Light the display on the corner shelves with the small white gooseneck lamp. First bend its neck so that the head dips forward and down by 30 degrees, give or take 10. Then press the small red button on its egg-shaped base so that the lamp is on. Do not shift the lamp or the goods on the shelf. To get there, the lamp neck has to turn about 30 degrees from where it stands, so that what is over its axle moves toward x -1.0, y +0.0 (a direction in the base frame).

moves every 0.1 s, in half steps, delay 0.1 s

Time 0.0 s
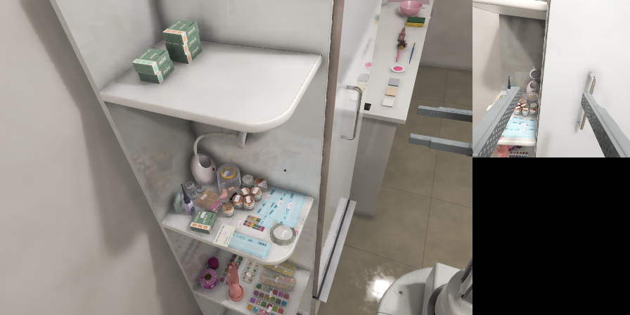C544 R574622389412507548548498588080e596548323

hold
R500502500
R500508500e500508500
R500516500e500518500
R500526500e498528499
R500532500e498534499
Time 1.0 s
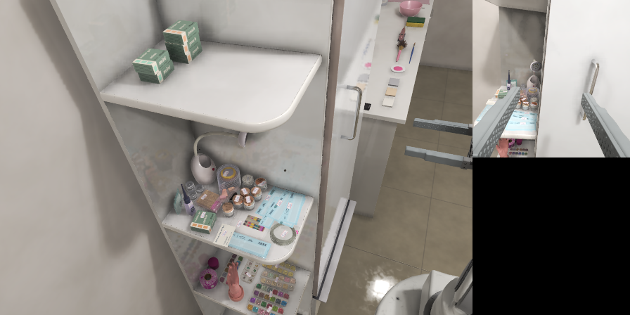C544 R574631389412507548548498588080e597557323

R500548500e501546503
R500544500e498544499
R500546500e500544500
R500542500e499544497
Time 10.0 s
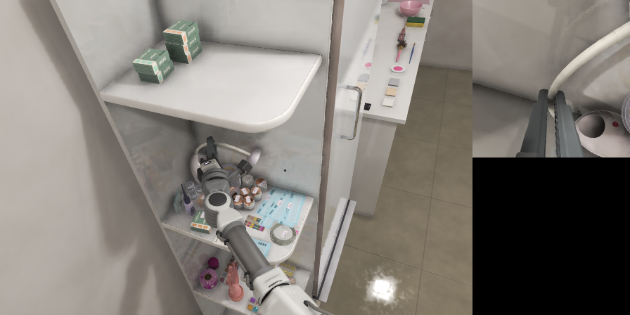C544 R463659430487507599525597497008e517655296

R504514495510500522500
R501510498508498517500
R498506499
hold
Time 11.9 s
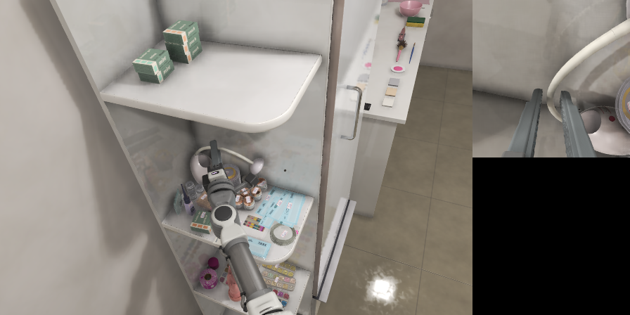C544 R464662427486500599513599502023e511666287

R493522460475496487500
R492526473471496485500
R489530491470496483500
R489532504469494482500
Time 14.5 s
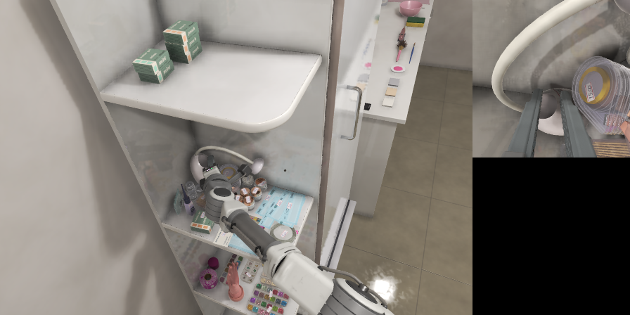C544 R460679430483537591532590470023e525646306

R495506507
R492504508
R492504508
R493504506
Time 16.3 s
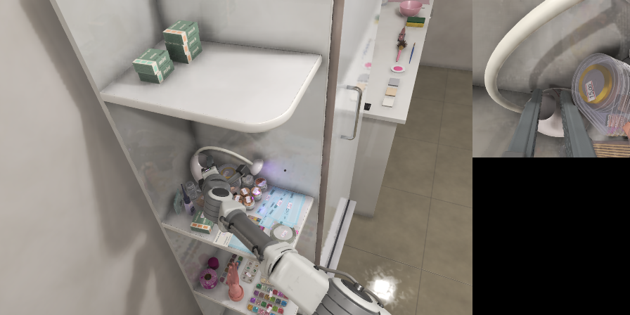C544 R460680430483537591532590469023e524647307

R518460449
R515458439
R510466452
R504484476
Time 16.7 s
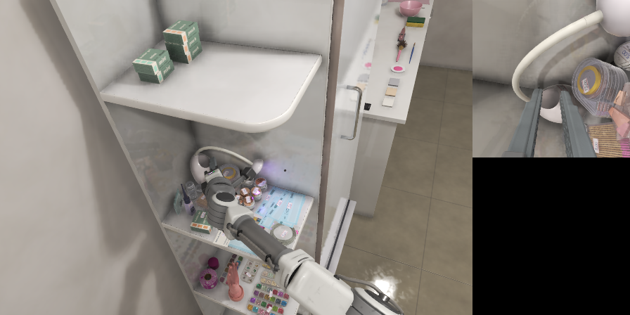C544 R463672420483537591532590470023e531642300

R502496496498500499500
R500500500
hold
R501500494500500500540
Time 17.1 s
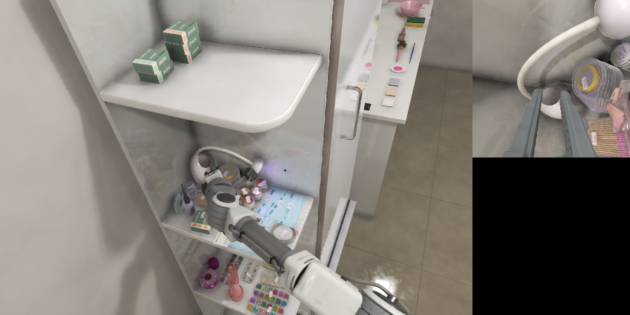C544 R464671418483538591533589469023e533640299

R505492469502500501540
R508484440502500501540
R510480411501500498535
R512478396501502498500
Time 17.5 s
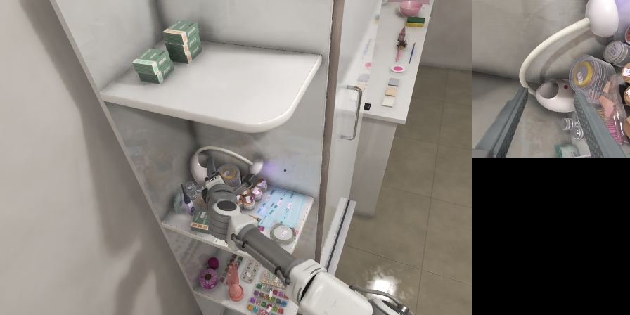C544 R465669411483537591532590470067e536639295

R514476388503502497500
R515478389503502497500
R516480393504502495500
R514484403
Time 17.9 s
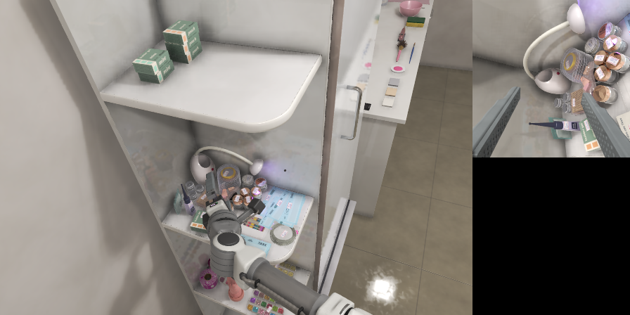C544 R468665389484536592534590471080e546637282

R510486422503502497500
R508490442503502497500e524500475
R505496469
hold
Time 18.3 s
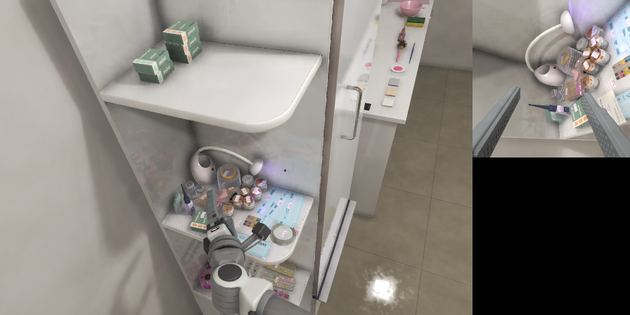C544 R470662376485534593535590473080e553637274

R500500500
hold
hold
hold
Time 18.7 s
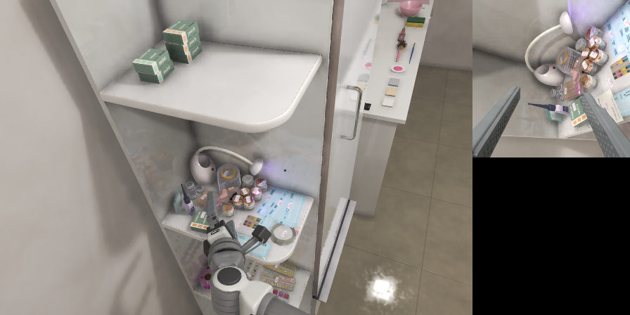C544 R470662375486534593535590473080e554637274

hold
hold
hold
hold
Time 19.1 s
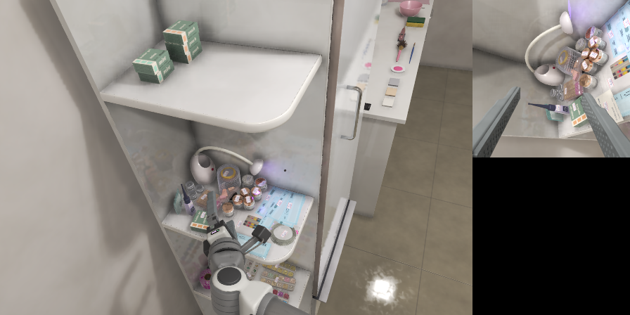C544 R470662375486534593535590473080e554637274

hold
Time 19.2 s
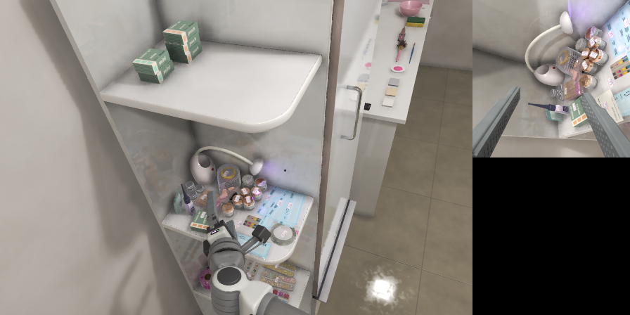C544 R470662375486534593535590473080e554637274

hold
hold
hold
hold
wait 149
done
